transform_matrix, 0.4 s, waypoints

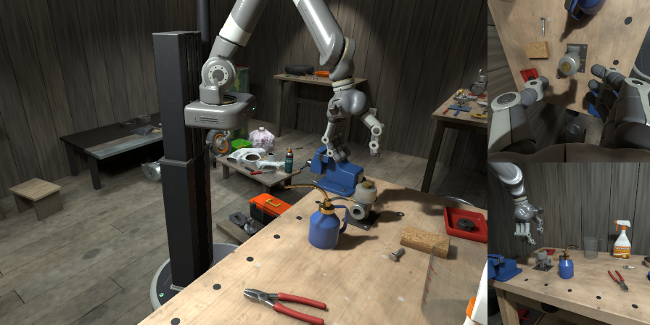R 557 -217 207, 32 -14 -94, -85 39 -35, 75, tips 0 -50 176, 30 48 178, 0 48 178, -30 47 178. Camera 501 -1148 558, -26 87 -41, 96 29 1
matrix: -0.416 -0.852 0.317 0.557 -0.909 0.392 -0.140 -0.217 -0.005 -0.347 -0.938 0.207; gripper: 0.075; thumb: 0.000 -0.050 0.176; index: 0.030 0.048 0.178; middle: 0.000 0.048 0.178; ring: -0.030 0.047 0.178

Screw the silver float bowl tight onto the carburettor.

matrix: -0.376 -0.862 0.341 0.551 -0.927 0.345 -0.148 -0.213 0.010 -0.372 -0.928 0.213; ring: -0.030 0.048 0.178
